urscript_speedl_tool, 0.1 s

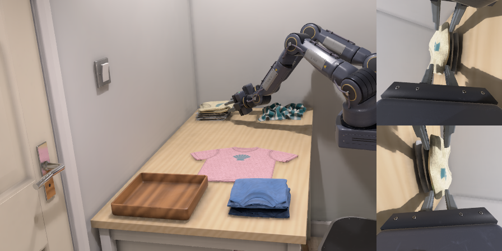R 200 564 2270, -89 38 26, -36 -93 10, 28. L 161 563 2164, -64 32 69, 36 93 -10, 28. Base. Camera 634, -2 28 96, 100 8 0

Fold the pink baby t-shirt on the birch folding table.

speedl(in_tool([0.002, -0.011, -0.065, 0.00, 0.00, 0.00]), a=5) # right
rq_move(191) # right
speedl(in_tool([0.002, 0.014, -0.065, 0.00, 0.00, 0.00]), a=5) # left
rq_move(191) # left
set_base([0.000, 0.000, 0.00])
